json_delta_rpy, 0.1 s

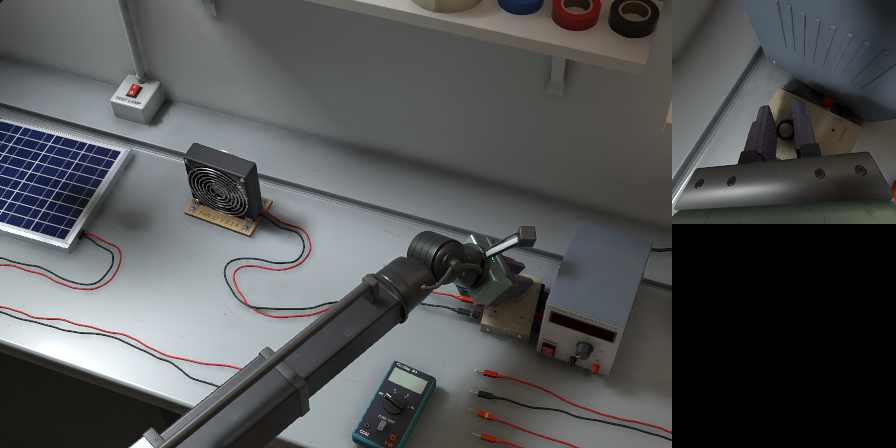R 785 -430 57, 47 -59 -66, -78 -62 0, 21. Base. Camera -148 -539 1367, 57 25 -79, 35 -94 -4

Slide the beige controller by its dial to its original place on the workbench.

{"arm": {"position": {"x": 0.2, "y": 0.0, "z": 0.4}, "rotation": {"roll": -0.1, "pitch": 0.0, "yaw": 2.6}, "grip": 0.00}}
